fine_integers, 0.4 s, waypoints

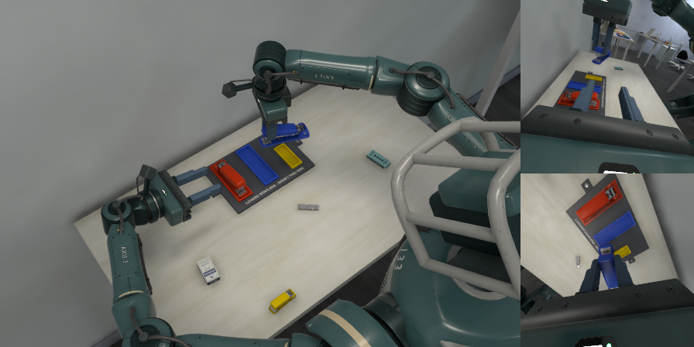R 575 -17 170, 1 0 -100, 94 -34 0, 26. L 546 168 158, -2 -98 -18, -100 2 0, 44. Base. Camera -68 467 1124, 47 -34 -81, -59 -81 -1
57547,-1733,17047,25715,18029,113,2604,54648,16782,15758,13200,-13507,11010,4435,0,0,0

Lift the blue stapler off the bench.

56534,3085,17720,22491,21923,87,2305,56514,9863,14522,13245,-13455,10951,4435,15,-1,0
